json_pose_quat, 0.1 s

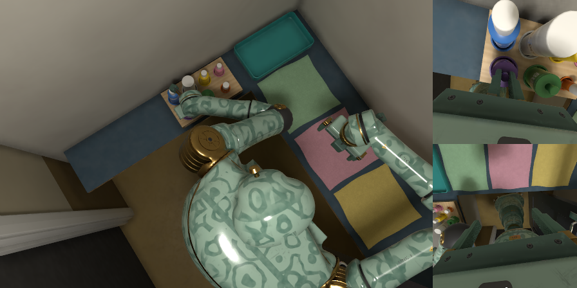R 348 4 412, 0 0 -100, 0 -100 0, 110. L 143 454 81, 3 21 -98, 98 -18 -1, 16. Base. Camera -31 123 1472, 11 11 -99, 73 -68 1
{"right": {"position": [0.348, 0.004, 0.412], "rotation": [0.000, -1.000, 0.000, 0.001], "gripper": 0.110}, "left": {"position": [0.143, 0.454, 0.081], "rotation": [0.074, -0.764, -0.636, -0.079], "gripper": 0.016}, "base": [0.000, 0.000, 0.000]}

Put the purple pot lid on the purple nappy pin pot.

{"right": {"position": [0.348, 0.005, 0.412]}, "left": {"position": [0.142, 0.454, 0.080], "gripper": 0.040}}
